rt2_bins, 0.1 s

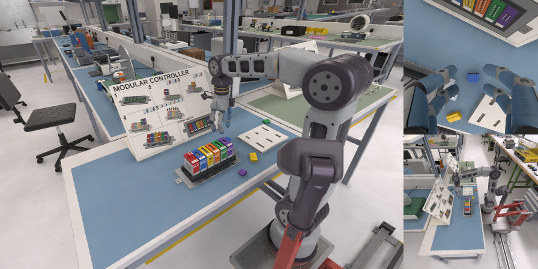R 704 17 69, -2 1 -100, 43 -90 -2, 40, tips 18 -28 147, 18 28 146, -18 28 147, -18 -28 146. Base. Camera 137 493 520, 69 -46 -55, -57 -82 -4

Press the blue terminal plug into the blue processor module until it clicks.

0 128 128 127 128 128 128 174 128 128 128 128 128 128 128 128 128 128 128 128 128 128 128
